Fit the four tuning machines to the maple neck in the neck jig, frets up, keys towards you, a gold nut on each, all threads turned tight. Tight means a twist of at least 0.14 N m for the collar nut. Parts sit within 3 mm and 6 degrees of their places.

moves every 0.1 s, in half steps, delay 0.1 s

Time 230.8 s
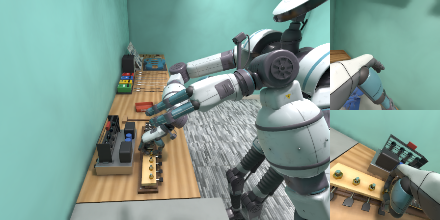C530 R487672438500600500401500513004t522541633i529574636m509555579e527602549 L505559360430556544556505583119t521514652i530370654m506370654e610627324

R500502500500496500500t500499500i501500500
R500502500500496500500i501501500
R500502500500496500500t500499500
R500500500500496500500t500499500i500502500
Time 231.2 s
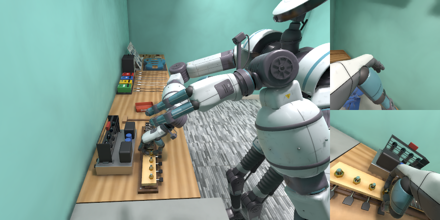C530 R487672438500600501400500510005t521539633i529575636m509555579e527601550 L505559360430556544556505583119t521514652i530370654m506370654e610627324

R499490499500492500500t500497500i500504500
R499478499500488500500t501494501i499507500m500499504e495478511
R499464499500478500500t502496500i498505499m500499508e495466523
R500462497500466500500t502499500i498502500m500498509e496464530
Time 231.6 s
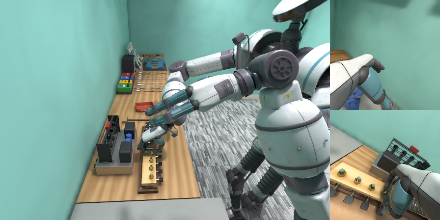C530 R486670438500600501400500504010t521536633i529579636m509555580e527599551 L505559360430556544556505583119t521514652i530370654m506370654e610627324

R500472483499462499500m500500508e496472521
R501488467499462499500t501501500i499499500m500500506e494482506
R501494453499462499500e493486490
R500500448500460500500e491490483
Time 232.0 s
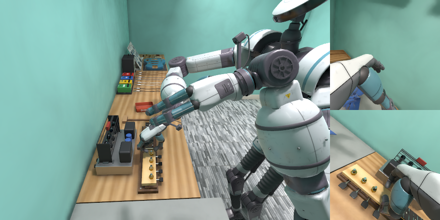C530 R486664433500600501403500474012t524535633i526581636m509554591e525593554 L505559360430556544556505583119t521514652i530370654m506370654e610627324

R499510458499460501500e496492490
R501520473497462500500m500501501e499496501
R500526489497462500500e503496511
R501534499499464499500
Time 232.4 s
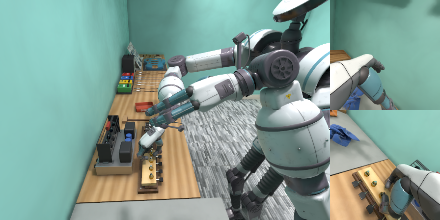C530 R486666425499600501413500450012t524535633i526581635m509554592e524591552 L505559360430556544556505583119t521514652i530370654m506370654e610627324

R499530501499472499500
R500524500499484499500
R500514500499494499500
hold
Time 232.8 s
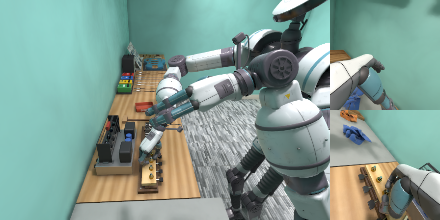C530 R486672425499600501426500433012t524535633i526581635m509555593e525591554 L505559360430556544556505583119t521514652i530370654m506370654e610627324

hold
hold
R500500500t500501500i500499500
R500498500t500504500i500495500
hold
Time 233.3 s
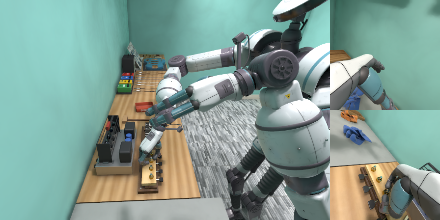C530 R486672425500600501426500433011t524536633i526580635m509555593e525591554 L505559360430556544556505583119t521514652i530370654m506370654e610627324

Rt500504500i500495500
Rt500498500i500495500
Ri500495500
Rt500502499i500498499
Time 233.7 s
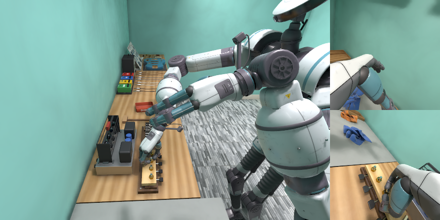C530 R486672425500600501426500433007t524537634i527574636m509555593e525591554 L505559360430556544556505583119t521514652i530370654m506370654e610627324

Rt501510496i501493496m500500497
Rt502516493i503488492m500499496
Rt502517493i503486492m500499496
R501500499t502517492i503484491m500500496
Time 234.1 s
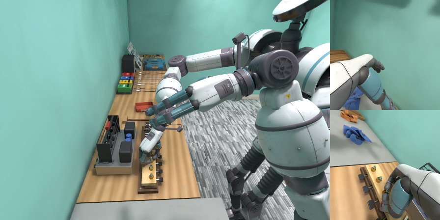C530 R486672425500600501426500433004t524539633i527573635m509554590e525591554 L505559360430556544556505583119t521514652i530370654m506370654e610627324

Rt502517492m500500496
Rm500500496
Rm500500496
hold
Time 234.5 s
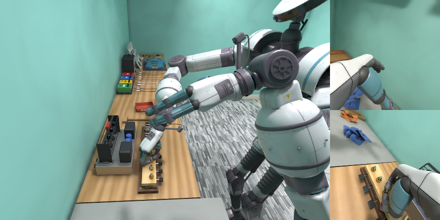C530 R486672425500600501426500433004t524539633i527573635m509554585e525591554 L505559360430556544556505583119t521514652i530370654m506370654e610627324

Rm500500496
R500500500500510500500
R501500501500522500500
R501500501500528500500m500501498
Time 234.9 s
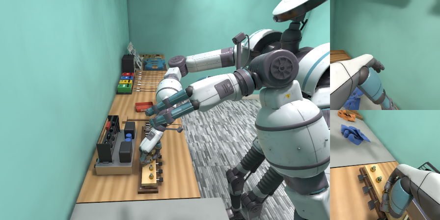C530 R486672425500600500422500437004t523539633i527573635m509554581e525592554 L505559360430556544556505583119t521514652i530370654m506370654e610627324

R501500501501528501500e500514486
R501500501501528501500
R500502500501528501500
R500502500500530500500
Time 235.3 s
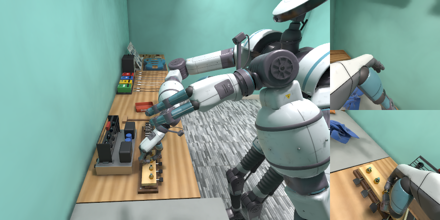C530 R486672425500600500411500454004t523539633i527573635m509555579e525595551 L505559360430556544556505583119t521514652i530370654m506370654e610627324

R501502501500530500500e498512479
R501502501503528500500
R501502501503528500500
R501502501500528500500
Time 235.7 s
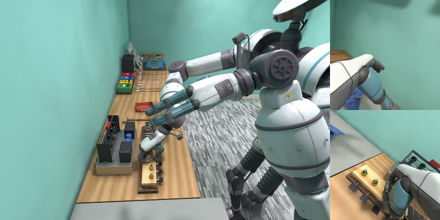C530 R487672425500600500403500474004t522539633i527573635m509555579e525598547 L505559360430556544556505583119t521514652i530370654m506370654e610627324

R501502501500528500500
R501502501503522500500
R500502500503514500500
R501502501500510500500
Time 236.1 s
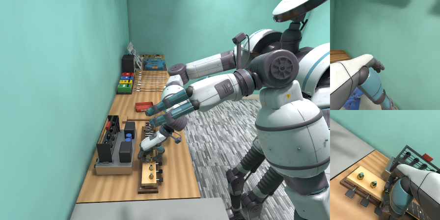C530 R487672425500600501400500491004t521539633i527573635m509555579e525602543 L505559360430556544556505583119t521514652i530370654m506370654e610627324

R501502501500510500500
R501502501501510499500e496500487
R501502501501510499500t507517492
hold
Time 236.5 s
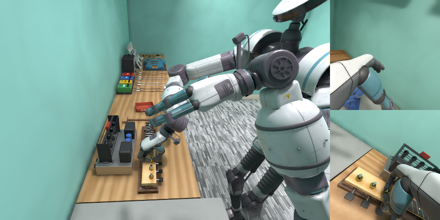C530 R487672425500600500400500497004t521539633i527573635m509555579e525602541 L505559360430556544556505583119t521514652i530370654m506370654e610627324

hold
R501502501500502500500
hold
R500500500500500500500
hold
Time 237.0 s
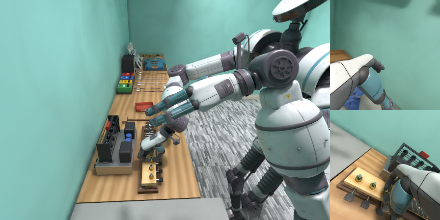C530 R487672425500600500400500499004t521539633i527573636m509555579e525603540 L505559360430556544556505583119t521514652i530370654m506370654e610627324

hold
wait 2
R500500500500500500500t503509497i501491496
R501500499499498501500t499500500i500499500
R501500499499496501500t500499500i500501500
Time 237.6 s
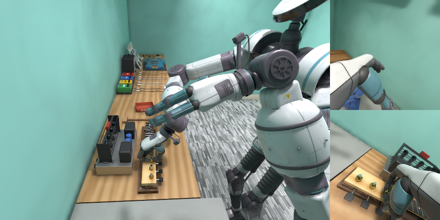C530 R487672425500600500400500498004t521539633i527573636m509555579e525602541 L505559360430556544556505583119t521514652i530370654m506370654e610627324

R500500500500496500500
R500500500501496499500t501499500i500501500
R499500499500496500500t500498500i500502500
R499490499500492500500t500494500i499506500m500500501
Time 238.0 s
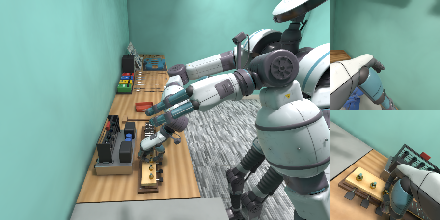C530 R487672425500600500400500495006t521538633i527574636m509555579e525602542 L505559360430556544556505583119t521514652i530370654m506370654e610627324

R500478500500488500500t502494500i499506499m500499506
R500466500500476500500t502497500m500500507
R500464497500466500500t502502500m500500507e495464531
R498472484500460500500m500500507e492464520
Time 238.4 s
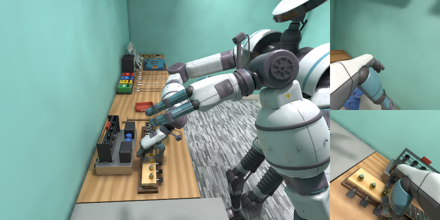C530 R487668425499600500401499484014t523533633i526580635m509555584e524599544 L505559360430556544556505583119t521514652i530370654m506370654e610627324

R501484467499458499500m500499506e493476504
R502496452499460499500m500500505e491486489
R502500446499460499500e491486480
R501510459499460499500e493490487
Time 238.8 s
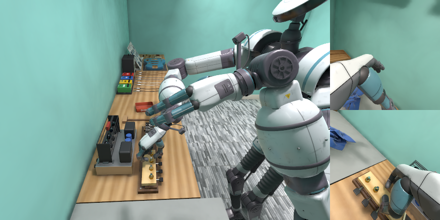C530 R487663418499600501410499455012t524535633i526581635m509554592e523593545 L505559360430556544556505583119t521514652i530370654m506370654e610627324

R500518475497460500500e497492500
R501530490497460500500e500496508
R499532499497462500500
R499530501499472499500
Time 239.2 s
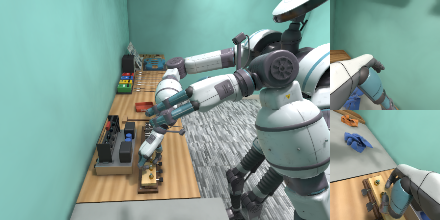C530 R487667412499600500428500431012t524535633i526581635m509555593e521591543 L505559360430556544556505583119t521514652i530370654m506370654e610627324

R500524500499482499500
hold
R500504500
R500500500500500500500
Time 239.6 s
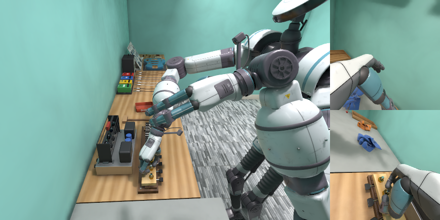C530 R487672412499600500439499421012t524535633i526581635m509555593e522591544 L505559360430556544556505583119t521514652i530370654m506370654e610627324

hold
Rt501501500i500499500
Rt500504500i500495500
Rt500504500
Rt500501500i500495500
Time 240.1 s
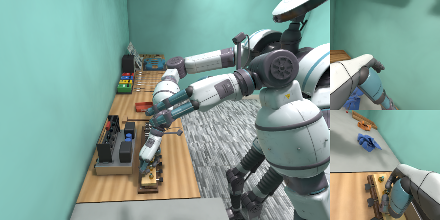C530 R487672412499600500439500421009t524537633i526578635m509555593e522591544 L505559360430556544556505583119t521514652i530370654m506370654e610627324

Rt500498500i500495500
Ri500495500
Ri500495500
Rt501506498i501496498m500500498
